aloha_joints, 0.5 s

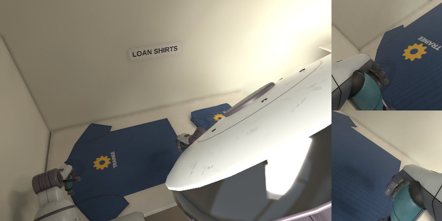R joints 30 35 -30 115 16 -78 39, 636 -189 67, 3 0 -100, 100 0 3, 60, tips 21 18 153, 29 98 155, 6 98 154. L joints 20 19 13 108 23 -80 -6, 636 409 62, 2 -1 -100, -100 0 -2, 60, tips 21 -18 153, 30 -98 155, 6 -99 155. Torso joints 539. Base. Camera -43 155 959, 74 -26 -62, -34 -94 -1
[0.345, 0.328, 0.228, 1.889, 0.409, -1.390, -0.103, 0.51, 0.021, -0.018, 0.153, 0.030, -0.098, 0.155, 0.006, -0.099, 0.155, 0.529, 0.612, -0.530, 2.015, 0.281, -1.360, 0.684, 0.50, 0.021, 0.018, 0.153, 0.029, 0.098, 0.155, 0.006, 0.098, 0.154, 0.539, 0.000, 0.000, 0.000]

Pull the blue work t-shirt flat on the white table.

[0.322, 0.308, 0.225, 1.847, 0.394, -1.313, -0.128, 0.51, 0.022, -0.017, 0.153, 0.030, -0.098, 0.155, 0.006, -0.098, 0.154, 0.487, 0.613, -0.533, 1.975, 0.248, -1.281, 0.695, 0.50, 0.022, 0.018, 0.153, 0.029, 0.098, 0.155, 0.006, 0.098, 0.154, 0.539, 0.000, 0.000, 0.000]
